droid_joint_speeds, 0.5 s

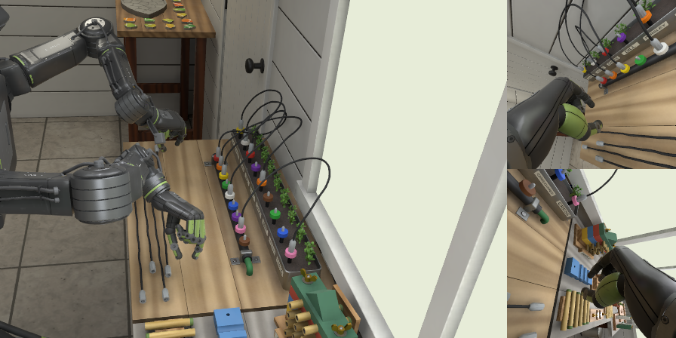R joints 108 32 -117 117 55 -105 92, 474 -236 127, -3 -55 -83, 94 -30 17, 10, tips 15 29 124, 15 64 126, 6 44 74, -10 40 66, -22 39 60. L joints 108 33 -110 116 57 -103 98, 488 201 143, 3 36 -93, -90 -39 -18, 15, tips 15 -26 124, 15 -68 126, 6 -44 74, -10 -41 66, -21 -39 60. Torso joints 393. Base. Camera 327 -1168 936, 24 82 -53, 97 -23 9

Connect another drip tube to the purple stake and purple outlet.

[-0.06, -0.31, -0.20, 0.08, 0.00, -0.11, -0.28, 0.89, 0.000, 0.000, 0.000, 0.000, 0.000, 0.000, 0.000, 0.000, 0.000, 0.000, 0.000, 0.000, 0.000, 0.000, 0.000, 0.04, 0.29, -0.57, 0.38, -0.48, -0.04, -0.75, 0.84, 0.000, 0.000, 0.000, 0.000, 0.000, 0.000, 0.000, 0.000, 0.000, 0.000, 0.000, 0.000, 0.000, 0.000, 0.000, 0.001, 0.000, 0.000, 0.000]
